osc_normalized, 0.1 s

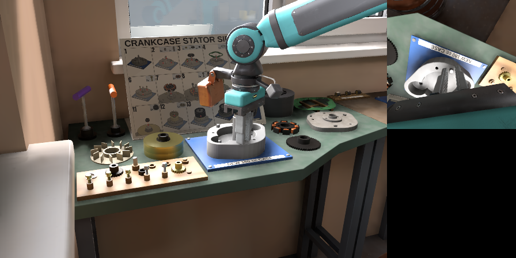R 606 -120 63, 0 0 -100, 50 87 0, 18. Base. Camera 611 690 396, 14 -92 -36, -99 -14 -1

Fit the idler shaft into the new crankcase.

[0.055, 0.025, 0.040, 0.003, 0.004, -0.012, 0.67, 0.000, 0.000, 0.000]
